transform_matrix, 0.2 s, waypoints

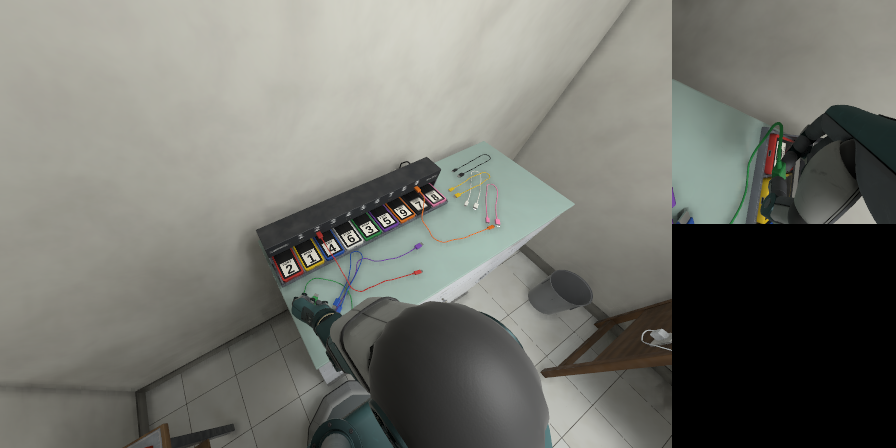R 38 468 86, 45 48 -75, -72 70 1, 4, tips 18 32 108, 18 58 109, 6 45 63. Base. Head 60 55. Camera -24 235 784, 29 50 -82, 87 -50 0
matrix: -0.527 -0.718 0.454 0.038 -0.535 0.696 0.479 0.468 -0.660 0.010 -0.751 0.086; gripper: 0.004; thumb: 0.018 0.032 0.108; index: 0.018 0.058 0.109; middle: 0.006 0.045 0.063
base: 0.000 0.000 0.000
head: 1.049 0.960

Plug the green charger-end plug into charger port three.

matrix: -0.412 -0.772 0.484 0.042 -0.489 0.636 0.597 0.476 -0.768 0.009 -0.640 0.094; gripper: 0.000; thumb: 0.020 0.053 0.094; index: 0.023 0.037 0.094
